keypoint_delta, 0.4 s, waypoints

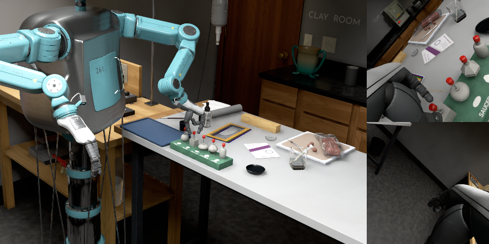R -246 607 1253, 0 100 1, 70 0 -71, 96, tips 15 -12 123, 21 106 124, 4 106 125. L 76 740 1872, 2 100 -1, -92 1 -40, 12, tips 15 -28 124, 15 -65 126, 6 -44 74. Base. Camera 829, 1 35 94, 100 -4 0

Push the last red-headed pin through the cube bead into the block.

L500463500483500493517500508t500514501i500486500m500500499
